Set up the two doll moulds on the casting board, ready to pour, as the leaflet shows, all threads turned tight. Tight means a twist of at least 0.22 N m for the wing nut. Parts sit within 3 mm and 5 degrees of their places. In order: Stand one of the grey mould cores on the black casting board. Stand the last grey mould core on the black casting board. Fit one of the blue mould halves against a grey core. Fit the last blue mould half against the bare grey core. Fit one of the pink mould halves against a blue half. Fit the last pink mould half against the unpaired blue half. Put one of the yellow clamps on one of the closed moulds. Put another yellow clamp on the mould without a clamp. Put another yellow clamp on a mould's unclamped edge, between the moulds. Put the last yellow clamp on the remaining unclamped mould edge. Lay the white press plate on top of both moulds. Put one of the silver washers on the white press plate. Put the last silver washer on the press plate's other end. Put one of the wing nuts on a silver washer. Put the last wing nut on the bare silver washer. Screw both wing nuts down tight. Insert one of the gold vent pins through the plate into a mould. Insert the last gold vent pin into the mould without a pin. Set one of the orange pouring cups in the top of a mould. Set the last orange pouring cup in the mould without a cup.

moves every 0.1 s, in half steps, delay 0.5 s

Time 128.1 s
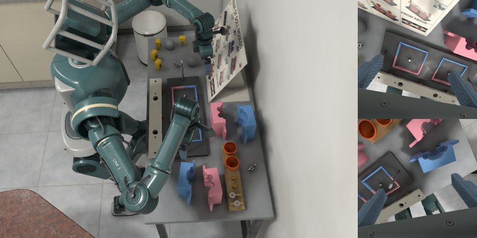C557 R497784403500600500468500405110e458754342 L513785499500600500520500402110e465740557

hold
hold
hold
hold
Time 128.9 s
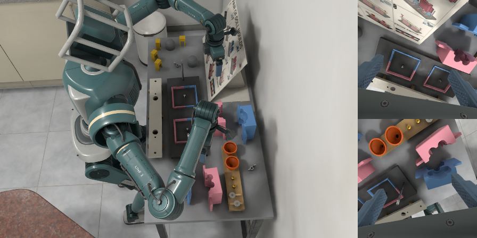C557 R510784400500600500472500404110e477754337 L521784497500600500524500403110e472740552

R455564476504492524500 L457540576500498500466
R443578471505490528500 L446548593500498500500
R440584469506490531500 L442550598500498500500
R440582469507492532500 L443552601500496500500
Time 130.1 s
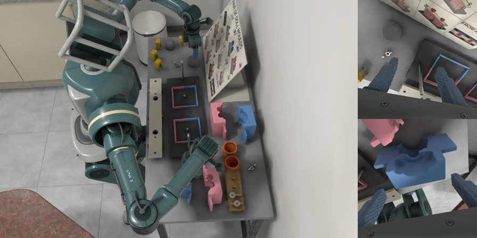C557 R489813389464593506484500401110e461758329 L499804536500600499528499404064e444751582

L444550599
L447548596502498501500
L449546587502498501500
L462534565
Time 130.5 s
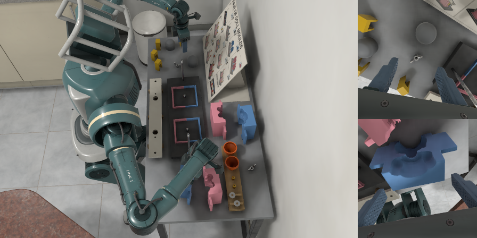C557 R489814389462592506484500401110e460758329 L487815557500600499530499404064e423755590

L477520541
R500500500 L492508519
hold
L500500500
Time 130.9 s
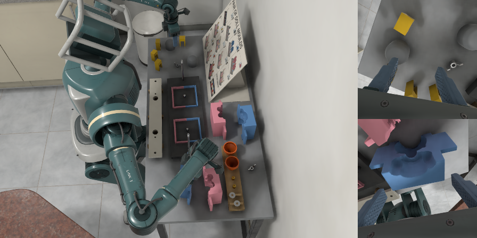C557 R489814389462592506484500401110e460758329 L475826577500600500531500405064e405758591

hold
hold
hold
L503514500500498500500
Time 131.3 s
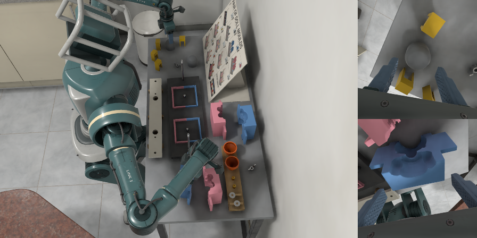C557 R489814389462592506484500401110e460758329 L471830585500600500532500405064e398758591

L506530499
L503548500
L500554500
L500550500
L500538500
L500522500
hold
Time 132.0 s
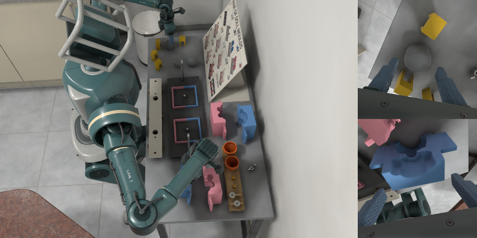C557 R489814389462593506484500401110e460758329 L471833584500600500533500405064e399759591

hold
hold
L500500500500500500460
L500500500500500500460
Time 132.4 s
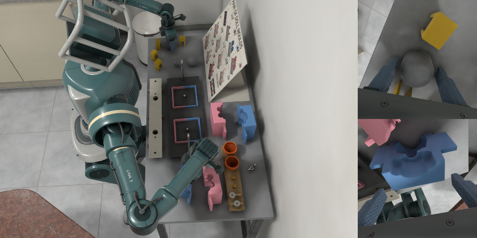C557 R489814389462593506484500401110e460758329 L471843585500600500533500406064e402760591

L500500500500500500460
L500500500500500500460
L500500500500500500490
L500500500500500500490
L500500500500500500490
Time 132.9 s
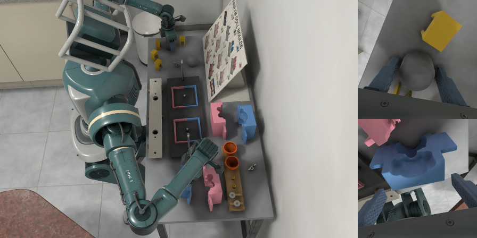C557 R489814389462593506484500401110e460758329 L471844584500600500533500406059e403761591

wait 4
L503484497
L503464490
L508436468
L510418444
L516406425
L516406417
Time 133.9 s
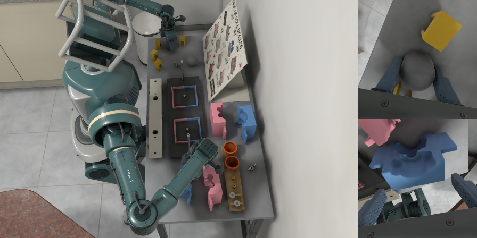C557 R489814389462592506484500401110e460758329 L471844584500600500533500406051e403761591

Re498500499 L517406413e537482502
L517406410e550478500
L520410407e562476497
L520418400e576474493
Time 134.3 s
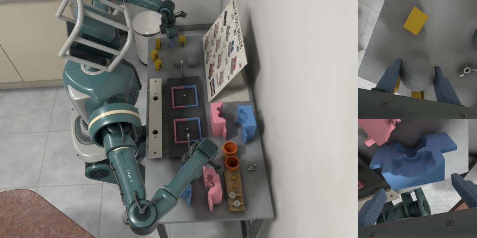C557 R489814389462592506484500401110e460758329 L473830576500600500533500406051e401759591

L523428394e585468488
L523440387
L524460380
L525480375
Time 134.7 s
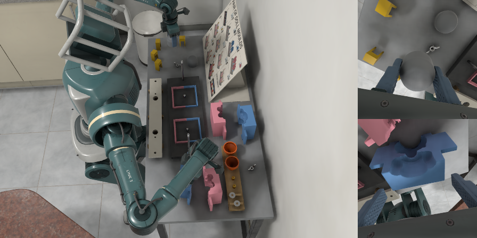C557 R489814389462592506484500401110e460758329 L477810558500600500533500405051e408756591

L525498373
L524514374498500499500e609484434
L523536381
L522556399
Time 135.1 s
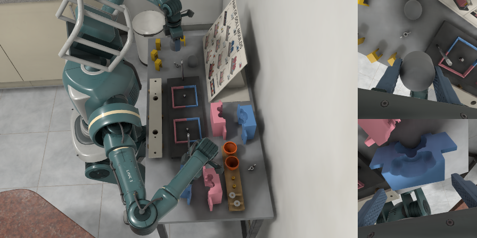C557 R489814389462592506484500401110e460758329 L482795532500600501533501405051e432748587

L514588436
L506614474
L501624498
L500618503
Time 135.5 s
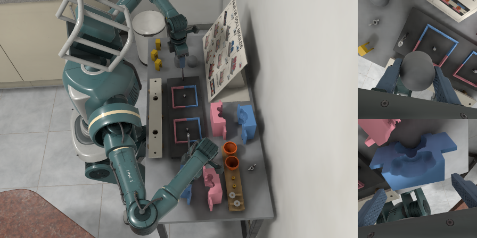C557 R489814389462593506484500401110e460758329 L487796510500600501532501405051e450746577

L500588503e501538498
L500554500
L502524501
hold
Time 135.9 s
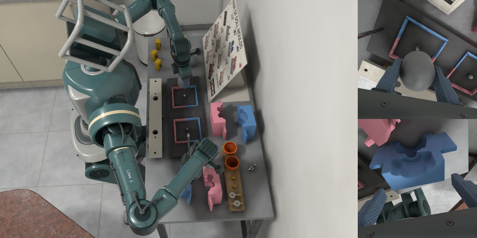C557 R489814389462593506484500401110e460758329 L489816498500600500533501405051e463752567

hold
hold
L500504500
L500510500500502500500
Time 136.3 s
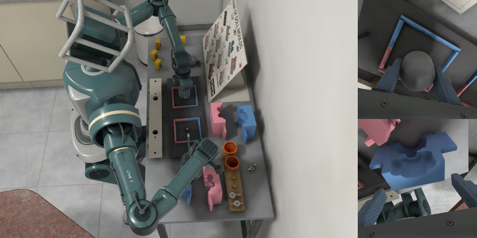C557 R489814389462592506484500401110e460758329 L489832498500600500533500406051e464762567

L500516500
L500518500
L500518500
L500518500
L500516500
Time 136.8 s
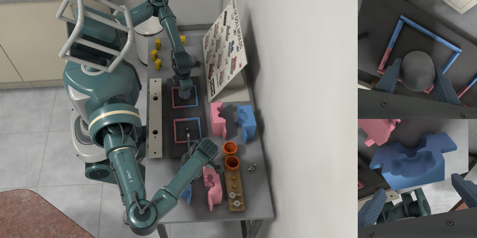C557 R489814389462592506484500401110e460758329 L489833498500600500533500406051e464762567

L500510500
L500504500
hold
hold
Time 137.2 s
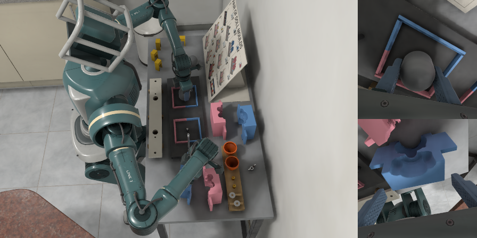C557 R489814389462592506484500401110e460758329 L489836498500600500532500405051e464764566

L500502500500500500513
hold
L500500500
L500494500
L500484500
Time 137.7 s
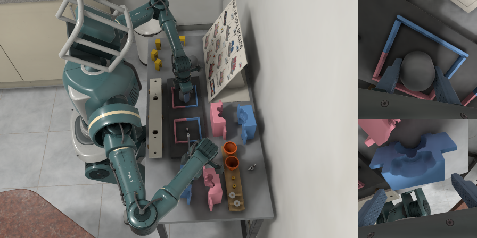C557 R489814389462593506484500401110e460758329 L489838498500600500532500405051e464765566

L500468500
L500436500
L500406500
L500384500
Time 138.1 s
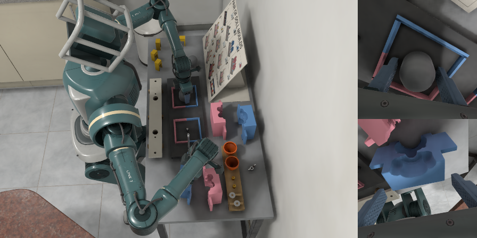C557 R489814389462592506484500401110e460758329 L489838498500600500532500405064e464766566

L502378504
L504380517
L506390536e471440520
L514420571e451460537
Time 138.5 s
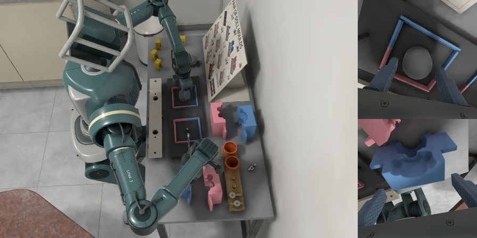C557 R489814389462592506484500401110e460758329 L489829498500600500532500405064e464762567

L520454602
L522496617
L521526619
L520556607
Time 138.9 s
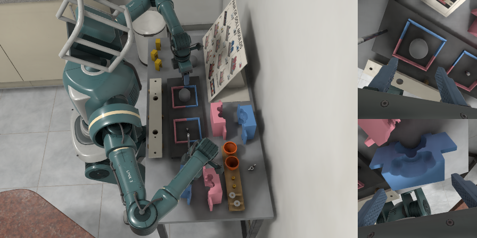C557 R489814389462592506484500401110e460758329 L490804500500600500532500405064e461750569

L518576598
L517588589
L516594584
L516594575
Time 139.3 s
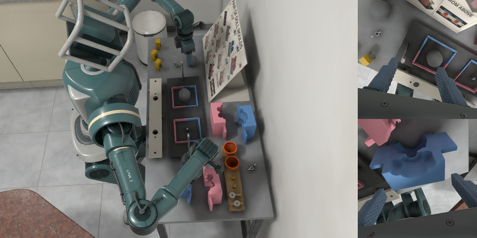C557 R489814389462592506484500401110e460758329 L494797521500600500532499405064e449746578

L512586564e485522506
L509564546
L507540529
L504518514
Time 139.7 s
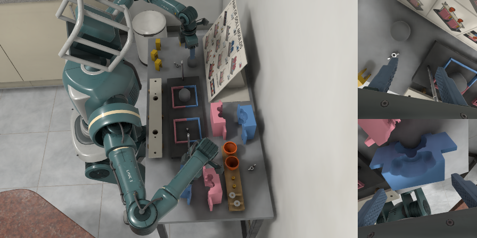C557 R489814389462593506484500401110e460758329 L497812541500600500532500405064e438754585

L501506506
hold
hold
L500514497
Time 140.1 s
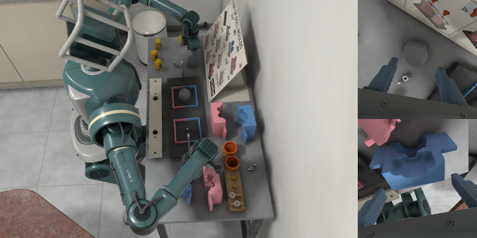C557 R489814389462593506484500401110e460758329 L499828553500600500532500405064e434759586

L500530497
L501546498
L500554500
L500550500
L500540500
